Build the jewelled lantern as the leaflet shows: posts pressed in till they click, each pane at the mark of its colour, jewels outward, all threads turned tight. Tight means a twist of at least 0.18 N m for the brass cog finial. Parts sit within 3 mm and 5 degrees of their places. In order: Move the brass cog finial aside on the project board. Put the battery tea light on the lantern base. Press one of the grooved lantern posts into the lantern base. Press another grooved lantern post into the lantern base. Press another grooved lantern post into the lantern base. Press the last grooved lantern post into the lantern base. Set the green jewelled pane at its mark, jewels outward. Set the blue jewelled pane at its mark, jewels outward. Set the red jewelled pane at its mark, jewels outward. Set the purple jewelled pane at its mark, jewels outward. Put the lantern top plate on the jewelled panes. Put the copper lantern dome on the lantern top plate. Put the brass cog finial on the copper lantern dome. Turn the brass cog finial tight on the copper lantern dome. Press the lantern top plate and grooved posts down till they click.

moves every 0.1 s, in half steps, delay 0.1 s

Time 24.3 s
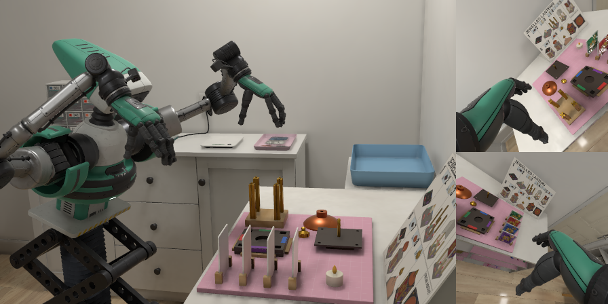C514 R454570541500600500589500454096t515488623i521606624m504606625r487607622l472604602e366572534 L521571635500600500411500545096t515512623i521394624m504394625r487393622l472396602e493564721

hold
R498492501 L498492501
R496478502499500498500e506492499 L496478502499500498500e505502488
R496460505e509478500 L495460503e505496484
R496448505e506464503 L495446503e499484480
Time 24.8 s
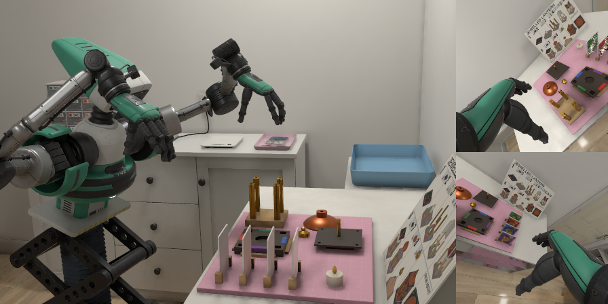C514 R453567541501600499589499454096t515488623i521606624m504606625r487607622l472604602e367571534 L521568635501600500411501545096t515512623i521394624m504394625r487393622l472396602e494565720

R495448503e511464503 L495448503e498478479
R498458501500500500500e508470502 L498458501e496480484
R502460499e505468504 L502460499e493476488
R502462499e500464504 L502462499e493472490
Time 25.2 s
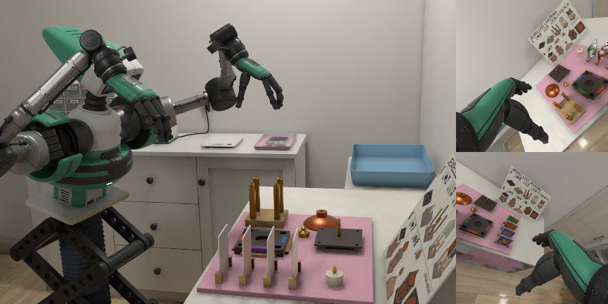C514 R452557542501600499589498454096t515488623i521606624m504606625r487607622l472604602e369564534 L520557635501600499411501545096t515512623i521394624m504394625r487393622l472396602e493561716

R500468500e500468504 L500468500e492476493
R500464500e500466504 L500464500e491474491
R502456499e501460506 L502458499e491470487
R502460499e503460505 L502460499e491472487
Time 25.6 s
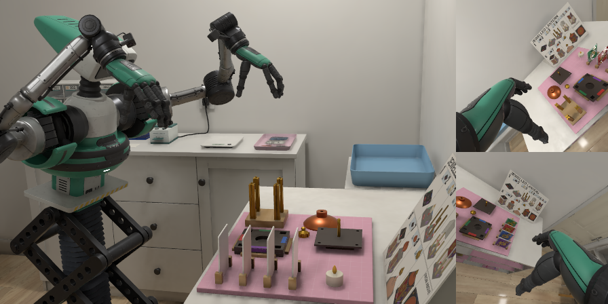C514 R453548542501600499589498454096t515488623i521606624m504606625r487607622l472604602e369557535 L520549635501600500411501545096t515512623i521394624m504394625r487393622l472396602e491555714

R502466499e503464505 L502466499e492478486
R504474500501500502500e503472505 L504474498e493486483
R504486500e502482504 L504490498501500502500e494498485
R504496498 Le497504490
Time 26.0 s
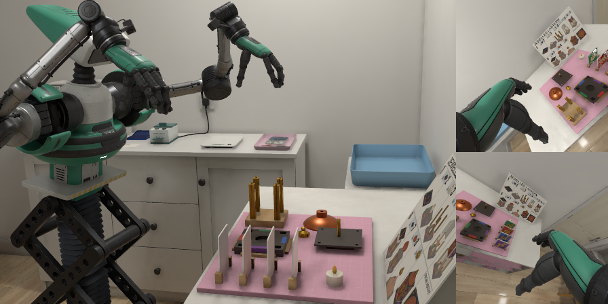C514 R453542541501600500589499454096t515488623i521606624m504606625r487607622l472604602e369549537 L521543635501600500411501545096t515512623i521394624m504394625r487393622l472396602e490550711

hold
hold
hold
hold
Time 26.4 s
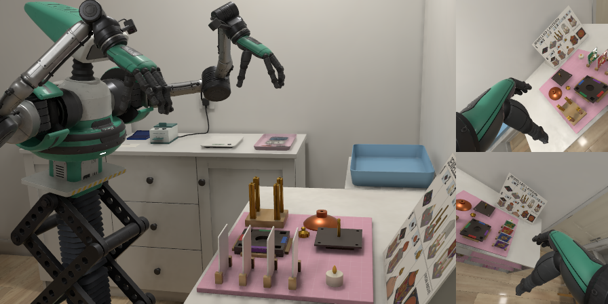C514 R454542541500600500589500454096t515488623i521606624m504606625r487607622l472604602e370549537 L521543635500600500411500545096t515512623i521394624m504394625r487393622l472396602e489551709

L498498501 B502498501
B506493504
B512485507
B518477511
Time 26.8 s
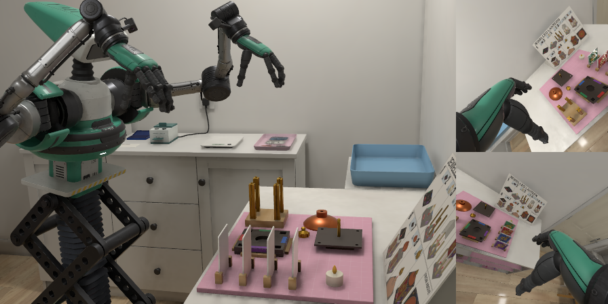C514 R455541540501600499589499455096t515488623i521606624m504606625r487607622l472604602e371549535 L521543635500600499411500545096t515512623i521394624m504394625r487393622l472396602e490551708

B524470514
B529464517
B533459519
B536455522
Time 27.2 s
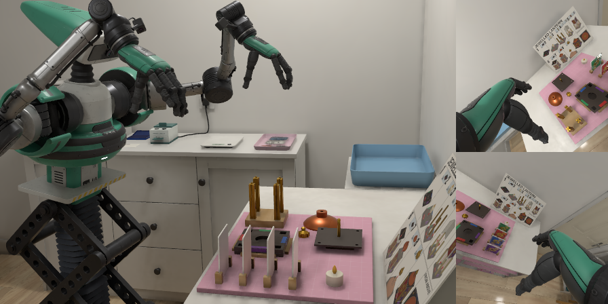C514 R464542526501600500591499459096t515488623i521606624m504606625r487607622l472604602e379549520 L526543623500600500409500541096t515512623i521394624m504394625r487393622l472396602e491551698

B539452523
B541450524
B542449524
B541450524
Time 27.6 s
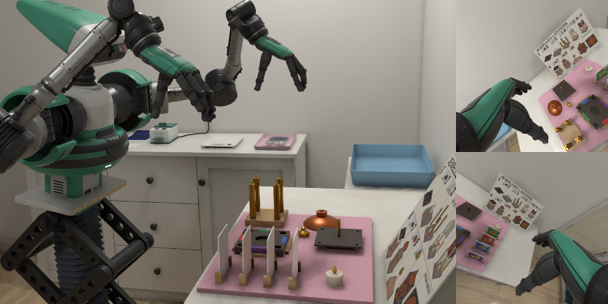C514 R478542507501600500594499465096t515488623i521606624m504606625r487607622l472604602e393549496 L534543608500600500406500535096t515512623i521394624m504394625r487393622l472396602e494551680

B539453523
L499498503 B536456522
B532460519
B528465516
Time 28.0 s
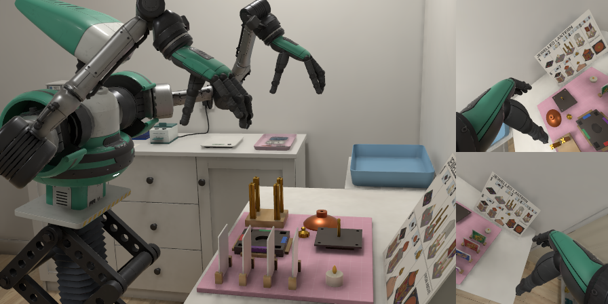C514 R494542489500600500596500471096t515488623i521606624m504606625r487607622l472604602e410549472 L543543593500600500404500528096t515512623i521394624m504394625r487393622l472396602e498551663

B523472513
B517479511
B510486507
hold
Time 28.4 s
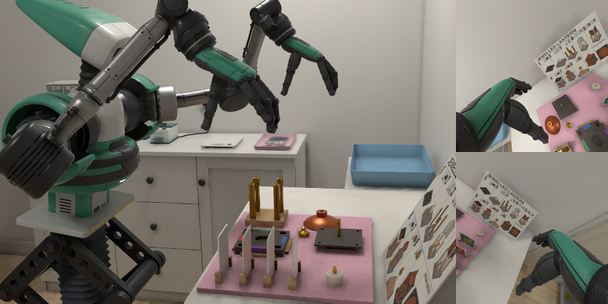C514 R504542479500600500597500475096t515488623i521606624m504606625r487607622l472604602e421549458 L549543585500600500403500525096t515512623i521394624m504394625r487393622l472396602e501551652

hold
hold
hold
hold
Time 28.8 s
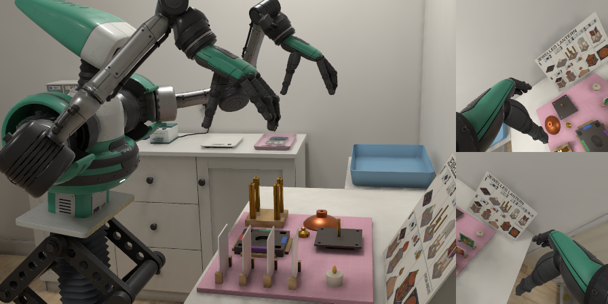C514 R503541480501600500597499475096t515488623i521606624m504606625r487607622l472604602e423549456 L548543586500600500403500525096t515512623i521394624m504394625r487393622l472396602e502551651

hold
hold
hold
hold
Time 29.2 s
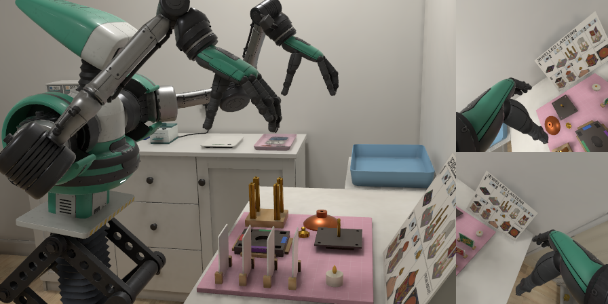C514 R504542479501600500597499475096t515488623i521606624m504606625r487607622l472604602e423549456 L549543585500600500403500525096t515512623i521394624m504394625r487393622l472396602e502551651

hold
hold
Lm500501500
Li498500500m500515500r500508501l500501501
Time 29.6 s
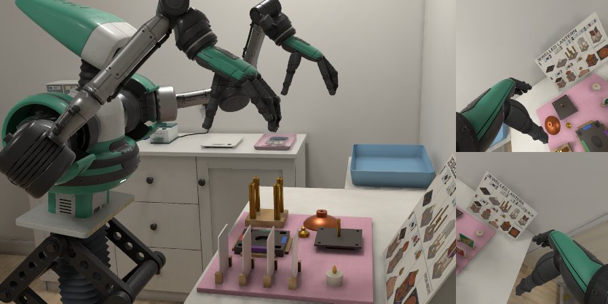C514 R504542479501600500597499475096t515488623i521606624m504606625r487607622l472604602e423549456 L549543585500600500403500525096t515512623i521394624m504394625r487393622l472396602e502551651

Li496500500m500547485r500538496l502520507
Li495500500m501555465r502563471l505552499
Lm502542453r502554450l507563471
Li498500500m502518464r502527451l505542452
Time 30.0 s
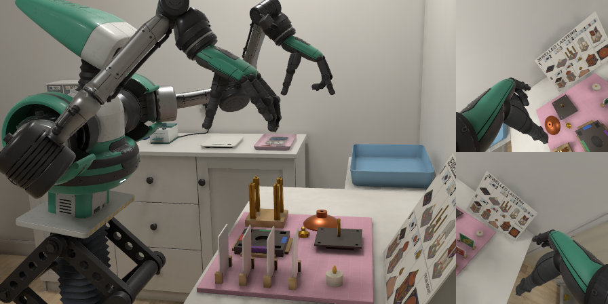C514 R504542479501600500597499475096t515488623i521606624m504606625r487607622l472604602e423549456 L549543585500600500403500525076t515512623i517395624m505446601r488446606l475433608e502551651

Lr501505472
Ll500500484
Ll501500498
Lm500500499r500500499l501500498
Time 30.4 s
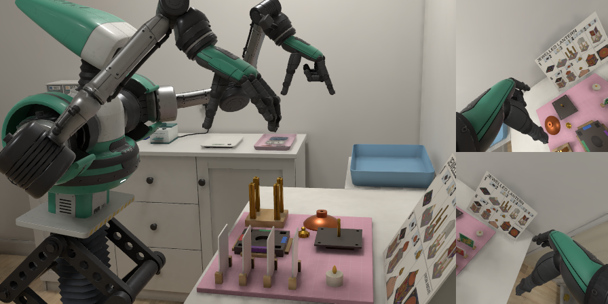C514 R504542479501600500597499475096t515488623i521606624m504606625r487607622l472604602e423549456 L549543585500600500403500525072t515512623i516395624m506456575r490460567l479462563e502551651

Ri501500500r500492501l500499501 Ll500499497
Ri502500500m501500500r500462496l502480507
Rm502500500r502437471l505448498
Ri502500500m502500500r502446450l507437471
Rr502473451l505458452
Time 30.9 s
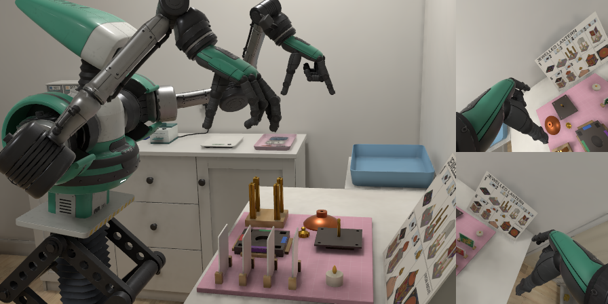C514 R504542479501600500597499475096t515488623i523605624m505606625r488553607l475566607e423549456 L549543585500600500403500525072t515512623i516395624m506456574r490460566l478461560e502551651

Rr501495472
Rl500500482
hold
R495502498t500505501i500492501m500494500r500500499l501500498 L498510501500502500500t500495501i500505501
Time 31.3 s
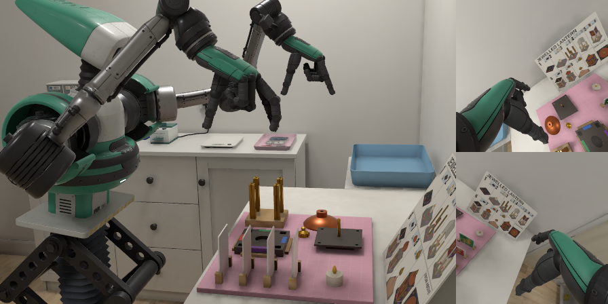C514 R504542479501600500597499475096t515488623i524605624m506606625r490540567l478538561e423549456 L549543585500600500403500525072t515512623i516395624m506456574r490460566l478461560e502551651

R487508493t500511501i500486501m500489500 L499532503500508500500t500489501i500511501e493510526
R480530488500496500500t500511501i500486501m500488500 L497560504500516500500t500488501i500511501e488524545
R472564485500486500500t500513500i500489500m500488500 L495586507500526500500t500487500i500512500e482544555
R467588481500478500500t500512500i500489500m500488500 L495602507500532500500t500488500i500513500
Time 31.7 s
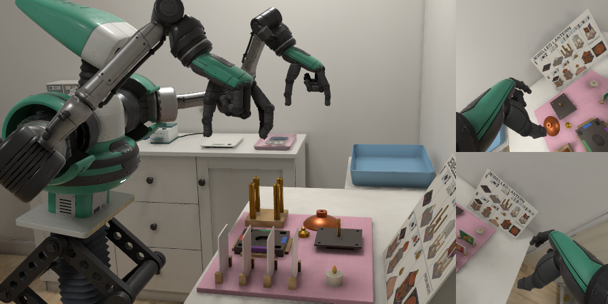C514 R501546477501600500597499477079t515499624i524591626m506595625r490540566l479539560e419550455 L548552586500600500405500533055t515501624i516406625m506456574r490460566l478461560e500553656

R465596480503474501500t500513500i500489500m500488500 L495606507498536501500t500487500i500513500
R465598480503474501500t500513500i500489500m500488500 L494608506498538501500t500493500i500507500r500500499
R467598481500476500500t500511500i500488500m500488500 L495608507500538500500t501481498i501517498m500500497r500500497l501500498e470564541
R471586484500482500500t500510500i500488500m500488500 L496610509500538500500t500498500i500502500m500501500r500499500l501500500e468558537
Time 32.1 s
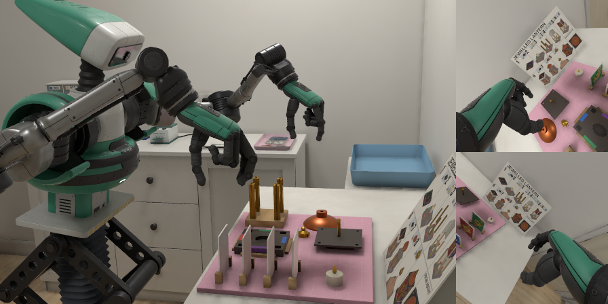C514 R494566473500600500600500495050t515514624i524577626m506580625r490540566l479539560e398554453 L547574587500600500417500556035t515488624i516420625m506456574r490460566l478461560e495566666

R477566487t500509500i500494500m500488500 L496610509498538501500t500491499i500509499m500500499r500499500l501500500e466548534
R486540491t500509500i500495500m500495500 L497608506498538501500t499506501i499493501m500500502r500500501l500500501
Rt500503500m500496500 L495608507499538498500
Rt500503500 L495610507499536498500m500500501
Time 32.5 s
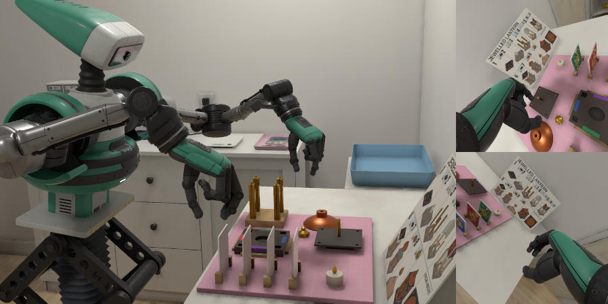C514 R490579471500600499600500501028t515525624i524568626m506568625r490540566l479539560e386552455 L547597588500600500436500577026t515482624i515425625m506457574r490460566l479461559e489576673

R500500500t500503499i499497499m500496499r500500499l500501499 L497608506500534500500
Rt500501500i500500499m500499500 L497608506500528500500
Rt500501500 L497606506500520500500
Ri500501500 L497592506500512500500
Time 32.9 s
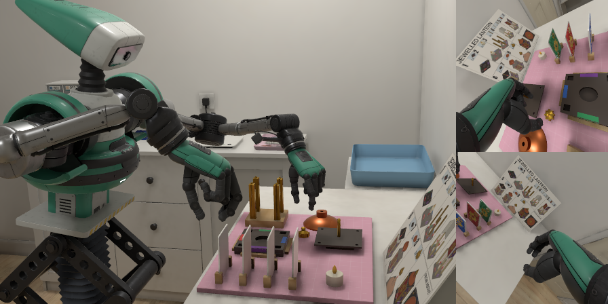C514 R490579471500600500600500501023t515527624i523565625m506565625r490540566l479539559e385552455 L546620590500600500455500589032t515485625i515421625m506457574r490460566l479461559e484583675

Rr500500501l500500501 L496568502
L498542501
hold
L500504500
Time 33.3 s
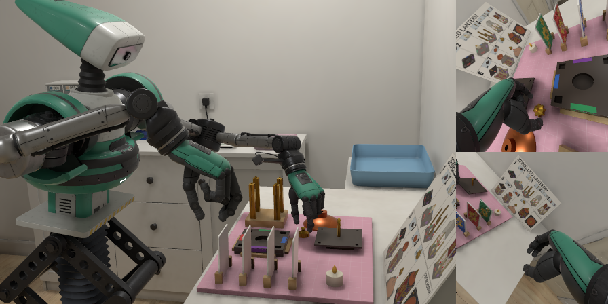C514 R490579471500600500600500500024t515527624i523566625m506566625r490540566l478539560e385552455 L545633590500600500458500591032t515485625i515421625m506457574r490460566l479461559e482588675

hold
hold
L501508502t500493500i500505500
L504516503499500503500
L504522503i500505500
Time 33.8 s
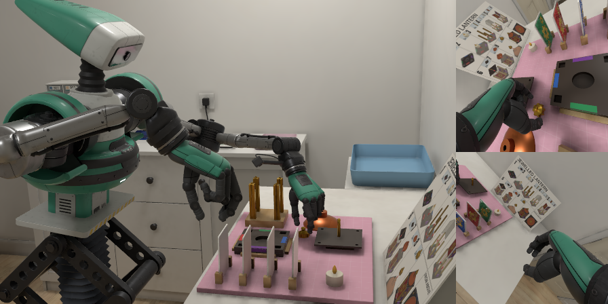C514 R490579471500600500600500500024t515527624i523566625m506566625r490540566l478539560e385552455 L546634590500600500458500591028t515482625i515423625m506457574r490460566l479461559e481589675

L502520499t500495500i500505500
L500516500t500496500i500505500
L498508501t500496500i500505500
Lt500501500i500505500
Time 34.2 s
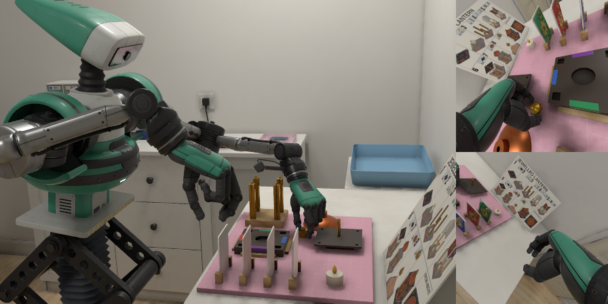C514 R490579471500600500600500500024t515527624i523566625m506566625r490540566l478539560e385552455 L546638590499600500458500591019t515477625i515429625m506457574r490460566l479461559e481590674

L500500500t500501500i500505500
Li500505500
Li500505500
Li500503500
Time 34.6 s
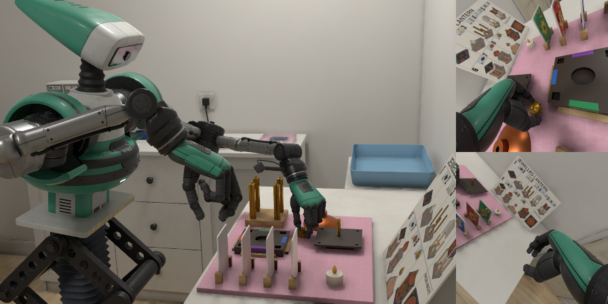C514 R490579471500600500600500500024t515527624i523566625m506566625r490540566l478539560e385552455 L546638590499600500458500591017t515477625i515433626m506457574r490460566l479461559e481590674

Lt500494499i500505499
Lt501489498i501509497m500500497r500500498l500500498
Lt501486497i502512496r500500497l501500497
L500498500m500500497
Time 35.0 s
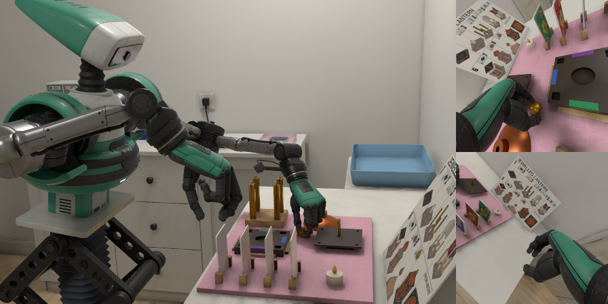C514 R490579471500600500600500500024t515527624i523566625m506566625r490540566l478539560e385552455 L546638590499600500458500591015t515476625i515435625m506457573r490460565l478461559e481590674

L500480500t501487497i502512497m500500497r500500497l501499497e506488506
L502462495t501487497m500500497r500500497
L508450468t501486497m500500497l500500498
L514452436m500500497r500500497l500500498
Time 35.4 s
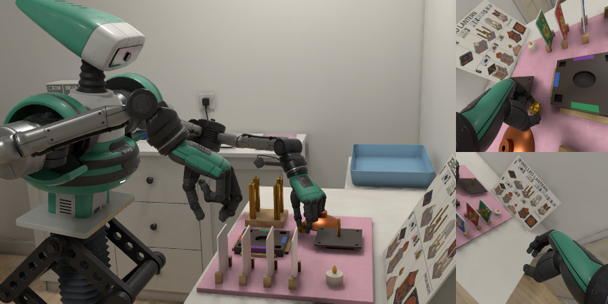C514 R490579471500600500600500500024t515527624i523566625m506566625r490540566l478539560e386552455 L546633590499600500458500591014t515475624i516436625m506456569r490460561l479460555e482588675

L520468410i501513496m500500497l500500498
L524486397t501487497m500500497r500499497l500499498
L527494388t501489497i501512496m500500497l500499498
L526498391t501487497i502513496
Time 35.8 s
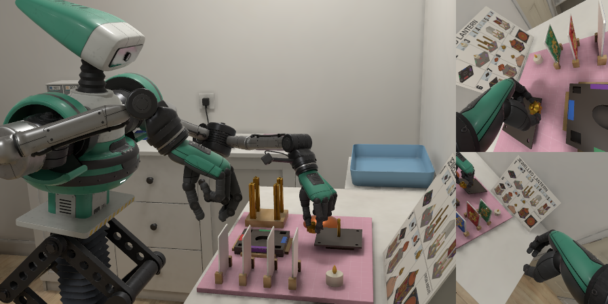C514 R490579471500600499600500500024t515527624i523566625m506566625r490540566l478539560e385552455 L551628571498600500458499591013t515474624i515436625m507456565r490460558l478459553e490589661

L523514399m500499498r500499499
L519530413l500499499
L511536444m500499499r500499499
L506534477
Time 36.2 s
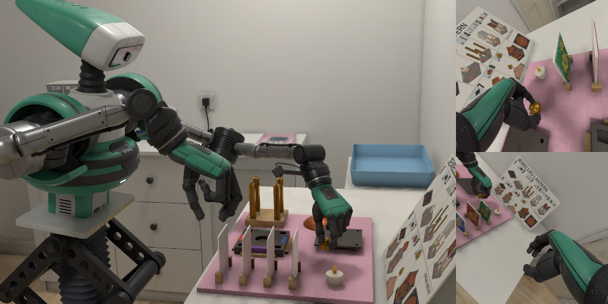C514 R490579471500600499600500500024t515527624i523566625m506566625r490540566l478539560e386552455 L555632551498600500458499591014t515475624i515436625m507455563r490459557l478458551e496589641

L503522496
Lr499498499
hold
hold
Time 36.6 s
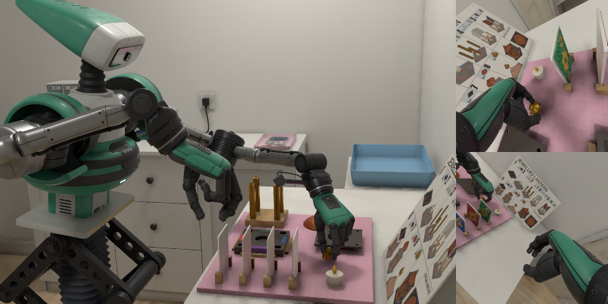C514 R490579471500600500600500501024t515527624i523566625m506566625r490540566l478539560e386552455 L556635549499600500458500591014t515475624i515436625m507455563r490457556l478458551e495591637

hold
L500500500
L500502500
L500506500502500499500
L500510500
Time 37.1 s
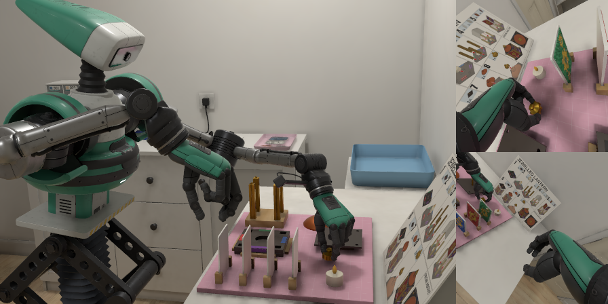C514 R490579471500600500600500500024t515527624i523566625m506566625r490540566l478539560e385552455 L556636549499600500458500591014t515475624i515436625m507455563r490457556l478458551e495591637

L500510500
L500510500
L500508500
L500506500
